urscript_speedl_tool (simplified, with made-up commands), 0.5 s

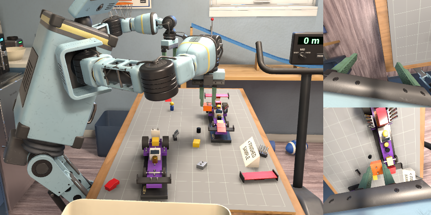R 160 396 1144, 1 100 0, 99 -1 -13, 29. L 40 386 1819, 0 100 0, -48 0 -87, 110. Base. Camera 528, 0 34 94, 100 1 0

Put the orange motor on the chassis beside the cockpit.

right: speedl(in_tool([-0.237, -0.158, 0.018, 0.00, -0.01, -0.15]), a=5)
right: rq_move(255)
left: speedl(in_tool([0.000, 0.000, 0.000, 0.00, 0.00, 0.00]), a=5)
left: rq_move(1)
set_base([0.000, 0.000, 0.000])
